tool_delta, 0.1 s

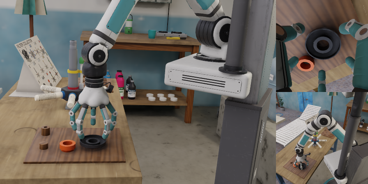R -125 420 1013, 0 100 0, 14 0 -99, 108, tips 0 -62 146, 59 -19 147, 36 50 146, -36 50 146, -59 -19 147. Base. Camera 482, 2 27 96, 100 -6 0

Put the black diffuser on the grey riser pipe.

R500504504499500500501t500500500i500500500m500500500r500501500l500500500 B500500500
